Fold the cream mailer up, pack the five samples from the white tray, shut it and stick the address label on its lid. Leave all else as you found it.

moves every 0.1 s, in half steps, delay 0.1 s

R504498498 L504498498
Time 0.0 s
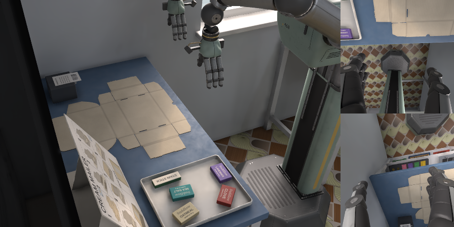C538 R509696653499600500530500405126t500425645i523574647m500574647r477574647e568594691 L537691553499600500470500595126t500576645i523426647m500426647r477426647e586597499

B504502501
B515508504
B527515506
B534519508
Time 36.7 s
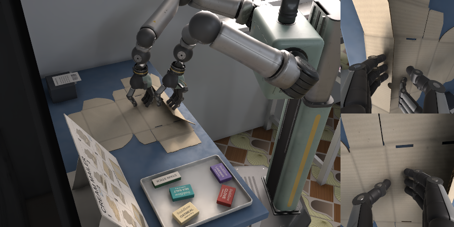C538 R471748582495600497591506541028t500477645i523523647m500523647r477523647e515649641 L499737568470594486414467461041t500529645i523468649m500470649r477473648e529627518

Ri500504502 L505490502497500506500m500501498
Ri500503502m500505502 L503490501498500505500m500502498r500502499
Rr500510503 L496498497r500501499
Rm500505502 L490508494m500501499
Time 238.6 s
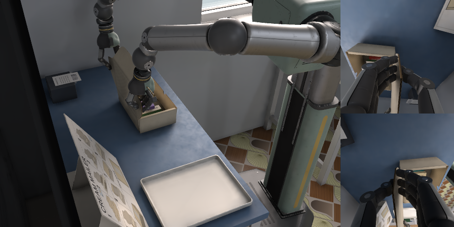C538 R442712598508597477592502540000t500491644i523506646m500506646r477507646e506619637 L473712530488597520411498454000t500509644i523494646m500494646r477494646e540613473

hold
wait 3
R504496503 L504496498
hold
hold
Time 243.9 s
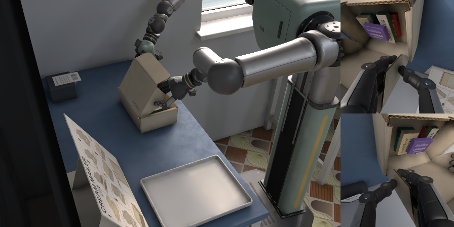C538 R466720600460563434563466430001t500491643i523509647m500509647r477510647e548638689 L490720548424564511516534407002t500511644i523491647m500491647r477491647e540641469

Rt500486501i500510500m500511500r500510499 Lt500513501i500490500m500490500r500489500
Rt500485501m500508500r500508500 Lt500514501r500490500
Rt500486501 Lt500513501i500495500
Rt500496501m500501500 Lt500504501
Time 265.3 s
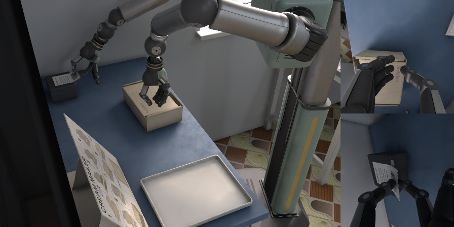C538 R400731614441577474570564530000t500488644i523599633m500503645r477599632e512645646 L487716542495600498411495455012t500516645i523486647m500486647r477486647e521601490

Ri500494505r500494505
R507490501i500494504m500464471r500496503
R507480501i500493504r500497502
R507470501i500494504r500497502
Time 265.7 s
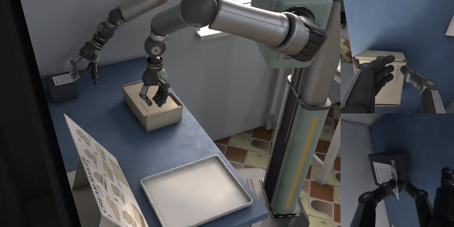C538 R400730614441576474570564530000t500490643i523592638m500501644r477592638e513643647 L486716542495600498411495455012t500516645i523486647m500486647r477486647e521601490

R504460500i500493504m500465472
R502446499i500493504r500498501
R504434498
R504428498i500496502r500498501
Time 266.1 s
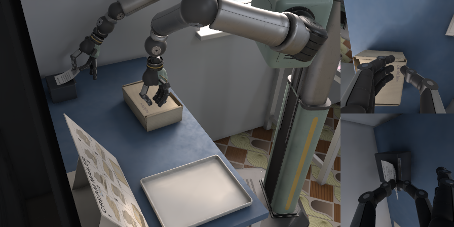C538 R400721614441576474570564530000t500490643i523583643m500501644r477588640e513637651 L487716542495600498411495455012t500516645i523486647m500486647r477486647e521601490

R503428501i500497501r500496502
R504428498
R502434499i500497501r500496502
R504458498r500496502
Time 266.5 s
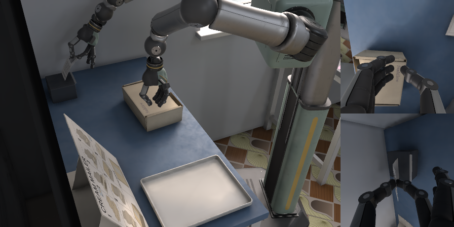C538 R400705614441576474570564530000t500490643i523580644m500501644r477585642e514628654 L487716542495600498411495455012t500516645i523486647m500486647r477486647e521601490

hold
Rr500496502
R502498499
R510496497
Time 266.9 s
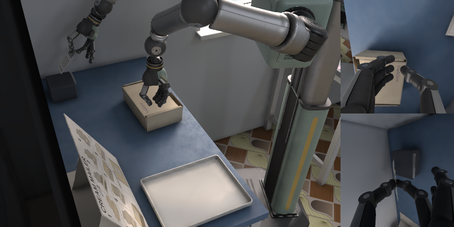C538 R400702614441577474570564530000t500490643i523578645m500501644r477581644e514627654 L486716542495600498411495455012t500516645i523486647m500486647r477486647e521601490

R544496485502500499500
R579494473501498497500e524474548
R596492468501498497500
R598492467503498496500
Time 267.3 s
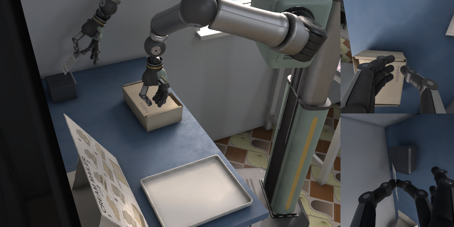C538 R409702611442577474571564531000t500490643i523578645m500501644r477580645e517624661 L486716542495600498411495455012t500516645i523486647m500486647r477486647e521601490

R595494466503498496500
R595496464503498496500
R594498463502498495500
R595496462502496495500
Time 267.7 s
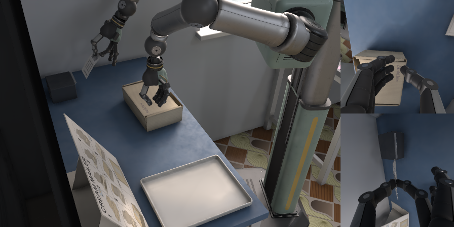C538 R432701603444579475572561533000t500490643i523578645m500501644r477580645e524619672 L487716542495600498411495455012t500516645i523486647m500486647r477486647e522601490

R594496463
R594498460501498497500e506488506
R593500458502498495500
R592500456
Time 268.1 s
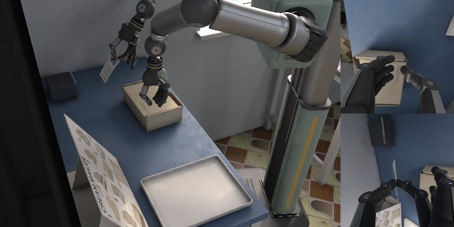C538 R452700595446580474572560535000t500490643i523578645m500501644r477580645e526617675 L487716542495600498411495455012t500516645i523486647m500486647r477486647e521601490

R591502457503498496500
R592502456503496496500
R592502456503496496500e485486472
R586502458
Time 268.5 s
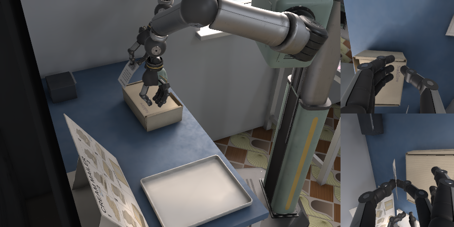C538 R472701586449582474573557537000t500490643i523578645m500501644r477580645e525615671 L487716542495600498411495455012t500516645i523486647m500486647r477486647e521601490

R552500474501500497500
R518500490
hold
hold
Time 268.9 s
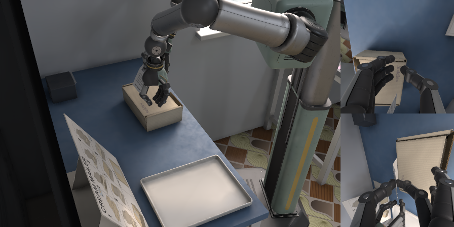C538 R481702581450583475574556538000t500490643i523578645m500501644r477580645e523614668 L487716542495600498411495455012t500516645i523486647m500486647r477486647e521601490

hold
hold
R504496498
R504494500
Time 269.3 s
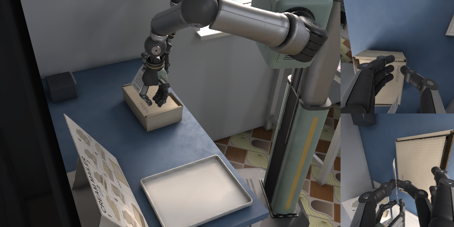C538 R481702581450583475574556538000t500490643i523578645m500501644r477580645e523614668 L487716542495600498411495455012t500516645i523486647m500486647r477486647e521601490

R503496501
hold
hold
hold
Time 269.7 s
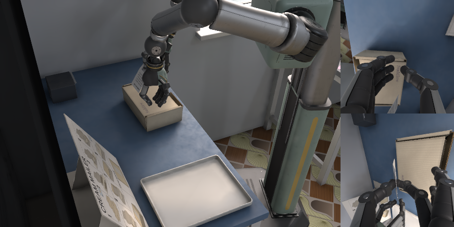C538 R481701582450583475574556538000t500490643i523578645m500501644r477580645e523614669 L487716542495600498411495455012t500516645i523486647m500486647r477486647e521601490

R502532499500504500500
R502562499500508500500
R502560499
R505540502
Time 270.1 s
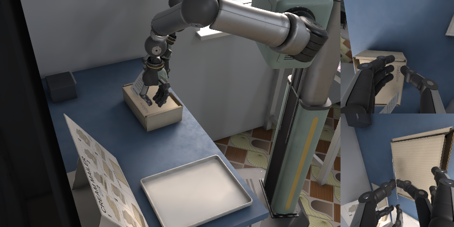C538 R481710582450583476575556535000t500490643i523578645m500501644r477580645e521618667 L487716542495600498411495455012t500516645i523486647m500486647r477486647e521601490

R517532507
R526534511m500463471r500498500e498520505
R524532510t500525485
R517526507 L498500505
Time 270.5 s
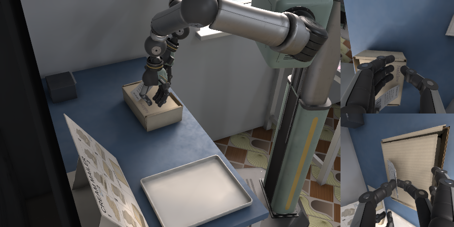C538 R485719583449583476575556535000t500491643i523578645m500502645r477578645e521624668 L487716542495600498411495455012t500516645i523486647m500486647r477486647e521601490

R516524505 L478502535
R516524505m500463470 L457504567
R517538507 L446508582
R515552508 L445508587498502501500
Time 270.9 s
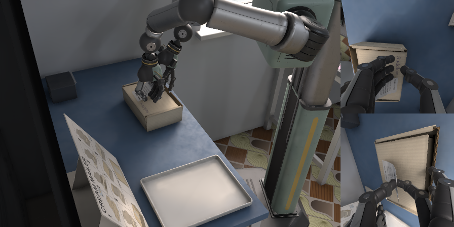C538 R488721585450584478576554536000t500491643i523568648m500502645r477578645e521626668 L479717554496600498411495455012t500516645i523486647m500486647r477486647e518605503

R512558505 L443510588
R506558503 L443516583501502502500e498552592
R503556501 L451540565e496578568
L465558544e497588549
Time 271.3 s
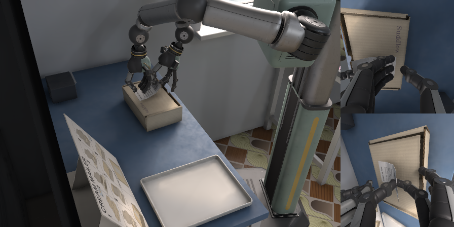C538 R489726586452585480577552537000t500491643i523554651m500502645r477578645e520628667 L469722571496600498410495456012t500516645i523486647m500486647r477486647e517617523

R504530495 L484548520e500566530
L496528505e498532508
L499516498e498512501
L501518497
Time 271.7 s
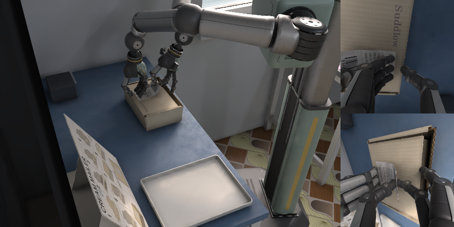C538 R489725586451585481577553537000t500491643i523555651m500502645r477578645e520629667 L467730574495600498411495456012t500516645i523486647m500486647r477486647e517627527

hold
L497506499
hold
Li500499500r500499500
R505528497t500519490i500512498m500470479 Lm500499500
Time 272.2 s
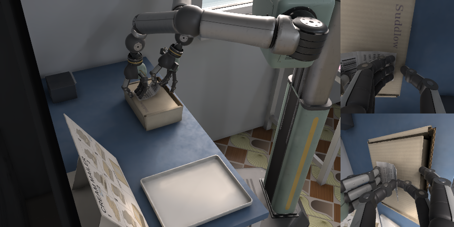C538 R489725586451585481577553537000t500491643i523555651m500502645r477578645e520629667 L467730574495600498411495456012t500516645i523486646m500486646r477486646e517627527

R505514497t500507497i500505499m500489494
R505500497t500499500i500501500m500500501 Li500498501
R504498495m500501500 Lm500499501r500499501
Rt500499500i500501500
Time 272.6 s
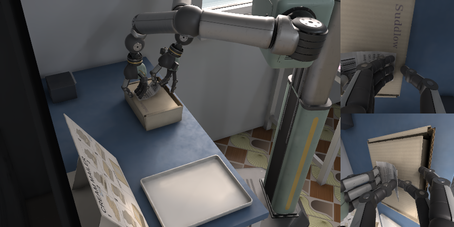C538 R489725586451585479576553536000t500490643i523555651m500504646r477578645e521629669 L466731574496600498411495456013t500516645i523486646m500485646r477485646e517627527

Rm500500499 Lm500499501
Rt500496500i500516497m500505499r500508496
Rt500489501i500532489m500513500r500516492
Rt500484502i500543481m500519500r500515492
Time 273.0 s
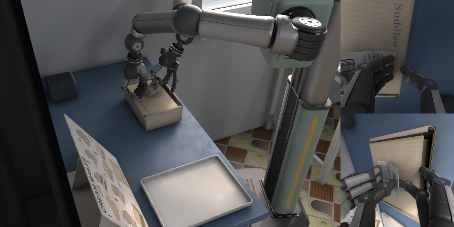C538 R489724586450584478576555536001t500488643i523557651m500506646r477581643e522629670 L466730574496600498411495456013t500516645i523485646m500486646r477485646e517627527

Rt500485501i500550472m500522499r500516490
Rt500487501i500550469m500522499r500511492 Lm500499501
Rt500493500m500518498r500508493 Lr500500501
R511506503t500497500i500533471m500512499r500504496
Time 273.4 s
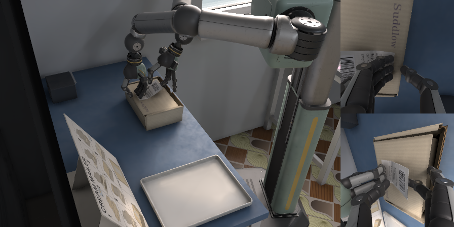C538 R489724585450583477575555536040t500472645i523590639m500530645r477600632e522629670 L466730574496600498411495456013t500516645i523485647m500485647r477485647e517627527

R510490501i500526473m500505500r500498501e502490504
R516476505t500501500i500527470m500500501r500497503
R530472513i500526470m500497501r500497503 Li500500501m500501500r500501499
R547478524m500494501r500497502 Li500501501
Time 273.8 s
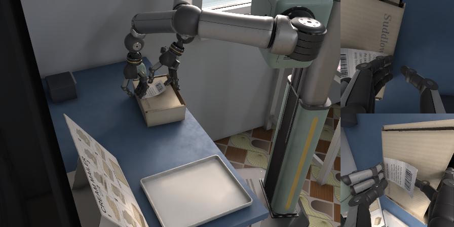C538 R490721586449583476575556535049t500471645i523600632m500538645r477605627e524627672 L466731574496600498411495456014t500516645i523484647m500484647r477485648e517628527

R561486528t500501500i500522470m500493501r500496503 Li500501500
R566494530i500515478m500493501r500496504 Li500501499
R545498519i500512482m500493501r500496503
R516500505i500510485m500494501r500496502
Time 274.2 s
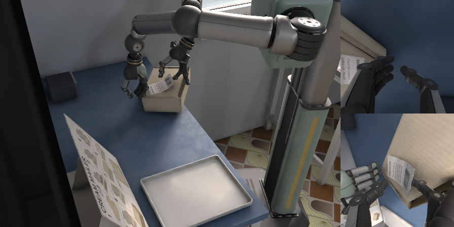C538 R503719593449582476575557535041t500471645i523612619m500530646r477602630e528627678 L466731574495600498411495456013t500516645i523485647m500485647r477486647e517627526

Ri500511483m500495500r500497502
Ri500511484r500498501
Ri500510486m500498500r500501498
Ri500509488r500500499
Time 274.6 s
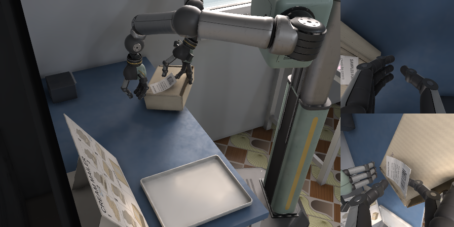C538 R503719593449583476575556535036t500472645i523612619m500525647r477601630e528627678 L466731574495600498411495456013t500516645i523486646m500485647r477486647e517627526

Ri500508489r500499500
Ri500507490m500501500 L497480490
Ri500507491r500501500 L487448475
Ri500505493 L490436453
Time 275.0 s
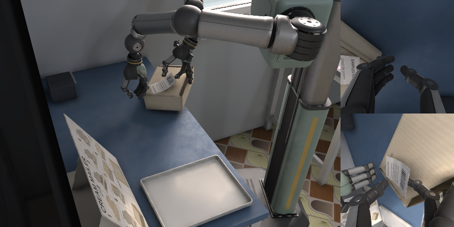C538 R503719593449583476575556535035t500472645i523612620m500525647r477600630e528627678 L465728573495600498411495456013t500516645i523486646m500485647r477486647e517624524

Ri500504495m500501500 L512450430
R500500496501496502500i500503496m500501500r500501500 L528466414
R496504497502488504500i500502498m500501500 L537474409
R491506500501482506500i500500499m500501500 L541478412e507468408
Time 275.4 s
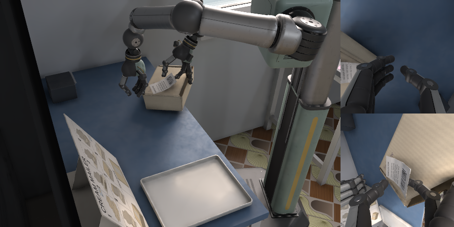C538 R503719593449582476574557536036t500472645i523611620m500526647r477602629e528627678 L467719560495600498411494456013t500516645i523486646m500485647r477486647e516617510

R488506502500480509500i500499501 L542480414e513470411
R488506502500482509500i500498502 L531486435e512484434
R488506500499482507500i500496504 L516494466e506492474
R487506498499480507500i500496503m500501499 Le500498500
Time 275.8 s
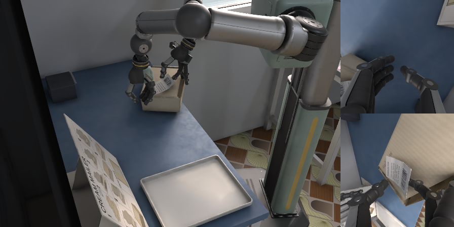C538 R500721593447579469564561547037t500472645i523608624m500526647r477603629e537632687 L475715542494600498411494456013t500516645i523486646m500485647r477486647e519610490

R487506500498480508500i500497502
R485504501498480508500i500499501
R484502500499480503500i500498501 L504498498
R485502497498484501500
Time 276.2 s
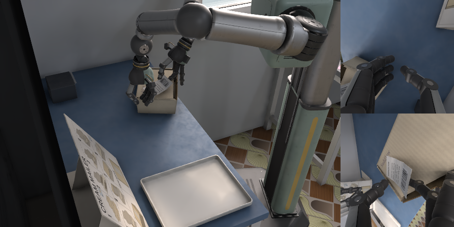C538 R497722593449576461554564555038t500472645i523603629m500527646r477603629e542634692 L475715542495600498411494456013t500516645i523486646m500485647r477486647e518610490

R489502497i500499500
Ri500498501m500500501
R499502498499498503500
Rm500499501
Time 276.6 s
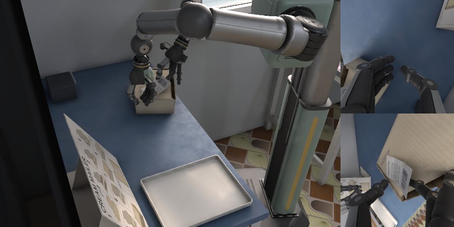C538 R495722593451577459552564558038t500472645i523601630m500527646r477603629e542634692 L475715542495600498411494456013t500516645i523486646m500485647r477486647e518610490

Ri500504495
Ri500505494
Ri500505494
Ri500504494
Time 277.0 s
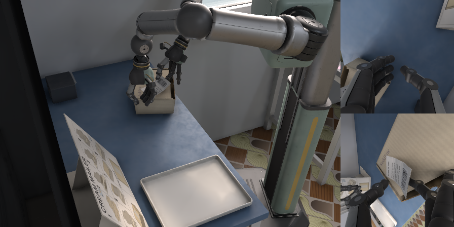C538 R495722593451577459551564558037t500472645i523601631m500527647r477603629e542634692 L475715542495600498411494456013t500516645i523486646m500485647r477486647e518610490

Ri500504494
Ri500505493
Ri500506492
Ri500502495m500500499 L502498499
Ri500503494 L500498504502500499500
Ri500504493 L492500536509502500500
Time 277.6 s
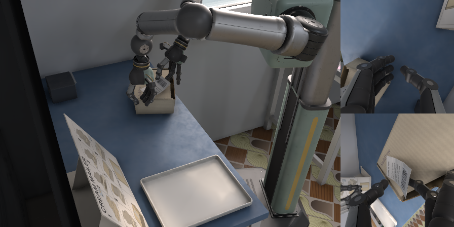C538 R495722593451576459551564558037t500472645i523602630m500526647r477603629e542634692 L474715542495600498411495456013t500516645i523486646m500485647r477486647e518610490

Ri500505492 L484504570515502499500
Ri500506492 L481504586518500499500
Ri500507491 L479504587518500499500
Ri500507490 L479504587518500499500
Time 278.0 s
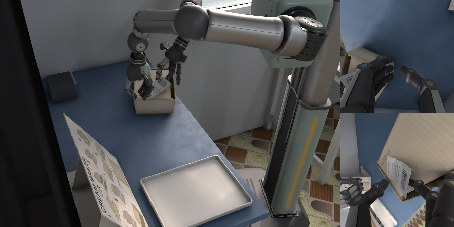C538 R495722593451576459551564558037t500472645i523602630m500526646r477603629e542634692 L471716557496600509410500456013t500516645i523486646m500485647r477486647e516615498

Ri500508489 L479506587521500500500
R504502500i500509488m500500501 L478504585521500500500
Ri500509487 L478504585519502501500
Ri500509487 L482506587519502501500
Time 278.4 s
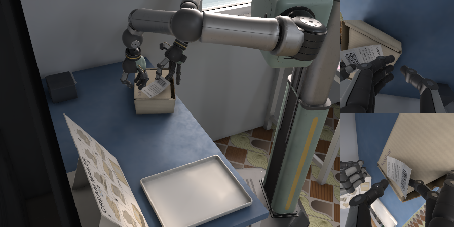C538 R494722593450576458550564558037t500472645i523604628m500526646r477603629e542634692 L466717574497598521410507456013t500516645i523486646m500485647r477486647e515620506

Ri500509487 L490510585521500500500
Ri500509487 L505518584521500500500
Ri500508488 L522524577520500498500e502536529
Ri500507488 L540532569520500498500e501536511
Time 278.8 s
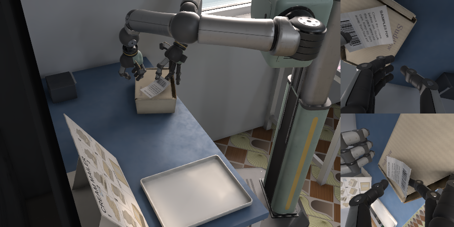C538 R494722593450576458550565558037t500472645i523607625m500526647r477603629e542634692 L464721596498593536410514459013t500516645i523486646m500485647r477486647e515630517

Ri500507489 L547534557519500501500
Ri500507489 L536530533
Ri500506490 L515520508
Ri500506490m500500499 L506516499
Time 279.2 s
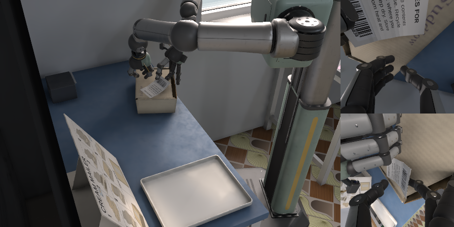C538 R494722593450576458550565558037t500472645i523608624m500526647r477603629e542634692 L471728606498589545410518460013t500516645i523485646m500485647r477486647e515636516

Ri500506490 L506518499502500499500
Ri500506490 L505510497
Ri500506490
Ri500506490 Li500498502
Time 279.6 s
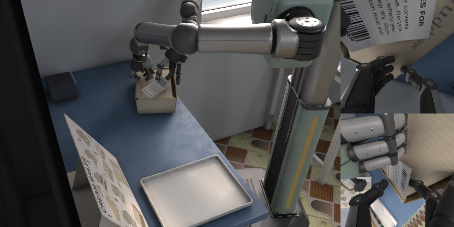C538 R495722593450576458550565558037t500472645i523608624m500526646r477603629e542634692 L472729606498589546410519460013t500516645i523487645m500485647r477486647e515637516

Ri500506490
R504500500i500506490
R504492500i500506490 Li500498502
R504482500i500506490m500500501 Li500497503
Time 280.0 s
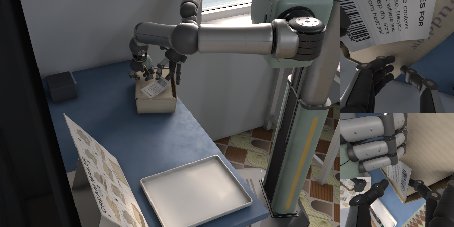C538 R495722593450576458550565558037t500472645i523607624m500526646r477603629e543634692 L472729606499589546410519460013t500516645i523486645m500485647r477486647e516637516

R506476499i500506490e496480502
R506474499i500506490
R508472498i500507489 Li500496503
R506472499i500507489 Li500495503
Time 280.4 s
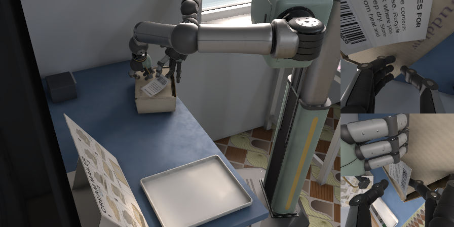C538 R495718593450575457549566557037t500472645i523607625m500527647r477603629e544632693 L472729606499589546410519460013t500516645i523487646m500485647r477486647e515636516

Ri500507488
R504490500i500508488
Ri500508488 Li500494504
Ri500508488
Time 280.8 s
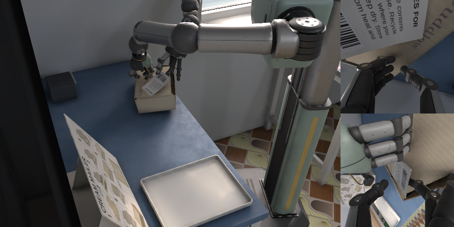C538 R495716593449574456549567556037t500472645i523606626m500526647r477603629e545631694 L471728606499589546410519460013t500516645i523487646m500485647r477486647e515636516

Ri500508488
R504496500502498492500i500508488m500500499 Li500493504
R504498500501496486500i500508488 L504520495500500500500
R503498501500496484500i500508488 Li500493504
